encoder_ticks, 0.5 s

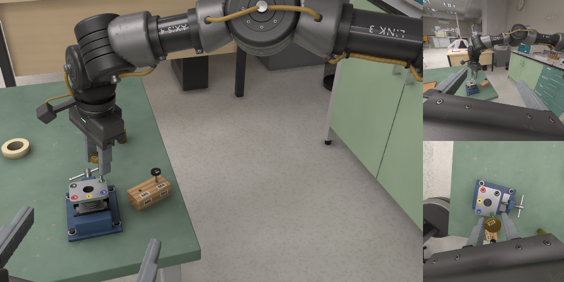R joints 99 -4 -145 35 -53 45 -101, 730 -167 135, 10 1 -99, 89 -44 8, 36. L joints 47 56 -28 119 -40 24 -112, 499 173 365, 21 -97 -7, -96 -20 -18, 110. Torso joints 744. Camera 300 404 686, 27 -76 -59, -94 -34 2
3178,2000,402,2445,1441,2563,901,36,2579,2685,1731,3405,1595,2317,776,110,744

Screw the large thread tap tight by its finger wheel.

3179,2001,397,2448,1449,2568,648,27,2579,2685,1731,3404,1595,2317,776,110,744
